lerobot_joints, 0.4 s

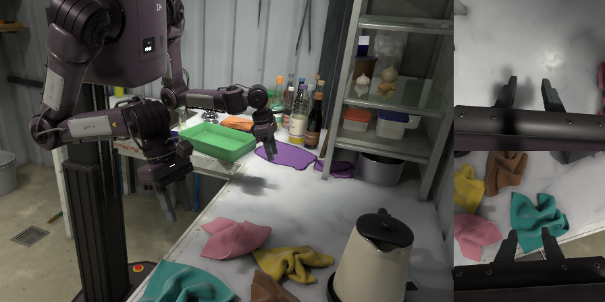R joints -27 -1 9 137 39 -90 -25, 342 -331 232, 33 -10 -94, -37 -93 -4, 38. L joints -1 9 -23 107 35 -87 -16, 481 168 172, 32 4 -95, -9 -99 -8, 38. Torso joints 882. Camera 589 -929 676, -22 88 -42, 96 26 5
{"right_j1.pos": -27.0, "right_j2.pos": -1.3, "right_j3.pos": 8.8, "right_j4.pos": 137.1, "right_j5.pos": 39.0, "right_j6.pos": -90.1, "right_j7.pos": -24.8, "right_grip.pos": 34, "left_j1.pos": -0.6, "left_j2.pos": 9.1, "left_j3.pos": -23.4, "left_j4.pos": 107.4, "left_j5.pos": 35.1, "left_j6.pos": -86.5, "left_j7.pos": -16.1, "left_grip.pos": 35, "t1.pos": 882.2}

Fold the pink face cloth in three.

{"right_j1.pos": -24.6, "right_j2.pos": -6.0, "right_j3.pos": 13.8, "right_j4.pos": 134.2, "right_j5.pos": 32.8, "right_j6.pos": -93.5, "right_j7.pos": -42.0, "right_grip.pos": 34, "left_j1.pos": 1.0, "left_j2.pos": 11.8, "left_j3.pos": -33.2, "left_j4.pos": 106.3, "left_j5.pos": 35.1, "left_j6.pos": -89.9, "left_j7.pos": -12.3, "left_grip.pos": 35, "t1.pos": 882.2}
